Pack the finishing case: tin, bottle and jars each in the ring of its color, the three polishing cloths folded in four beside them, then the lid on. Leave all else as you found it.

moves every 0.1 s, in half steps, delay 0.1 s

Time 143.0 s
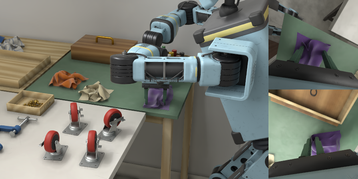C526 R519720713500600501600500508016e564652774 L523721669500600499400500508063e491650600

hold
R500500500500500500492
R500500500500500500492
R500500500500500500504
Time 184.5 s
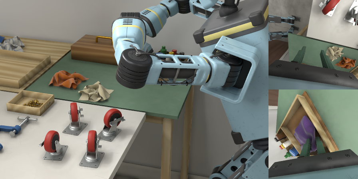C526 R518716748539587532433550445020e557635765 L498676647504599516404500526050e499634562

R484464488499500502500
R484456488497500503500e500472492
R492450492491496511500
R503450495484492519505
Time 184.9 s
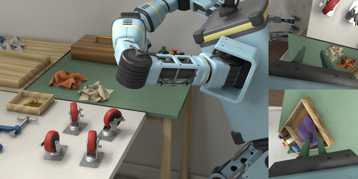C526 R515708746536588530433547443024e557631764 L498676647504599516404500526050e499634562

R510450499479492522500
R513456503479492522500
R511464501482494519500
R508476500489496513500
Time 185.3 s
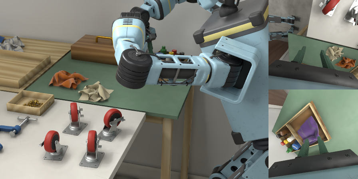C526 R517697746519596518430527434029e568625773 L499676648504599516404500526050e499634562

R504488499493498506500
R500496500498498501504
R500500500500500500500
hold
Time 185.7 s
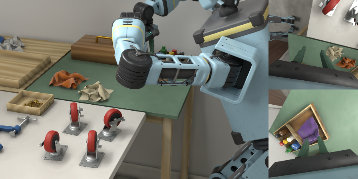C526 R518695745515598515430521431033e574624777 L498676647504599516404500526050e499634562

R500500500500500500497
hold
hold
R504506505495496497500
